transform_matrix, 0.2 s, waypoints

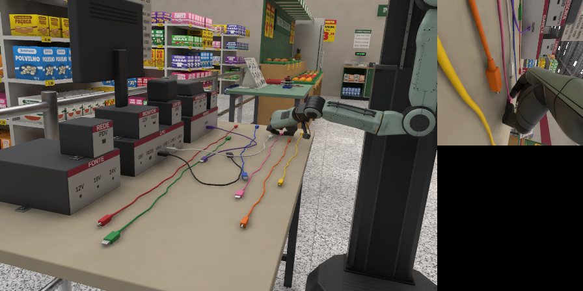R -110 -465 6, -79 -5 -61, 2 -100 6, 5, tips 21 39 128, 24 73 131, 8 52 89, -14 48 80. Base. Camera 1423 -268 341, -92 -29 -25, -31 95 4
matrix: 0.615 0.020 -0.788 -0.110 -0.034 -0.998 -0.052 -0.465 -0.788 0.059 -0.613 0.006; gripper: 0.005; thumb: 0.021 0.039 0.128; index: 0.024 0.073 0.131; middle: 0.008 0.052 0.089; ring: -0.014 0.048 0.080
base: 0.000 0.000 0.000

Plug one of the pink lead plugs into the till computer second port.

matrix: 0.617 0.019 -0.787 -0.111 -0.029 -0.998 -0.046 -0.463 -0.787 0.052 -0.615 0.002; gripper: 0.000; thumb: 0.024 0.056 0.119; index: 0.027 0.055 0.120; middle: 0.008 0.052 0.085; ring: -0.014 0.048 0.076
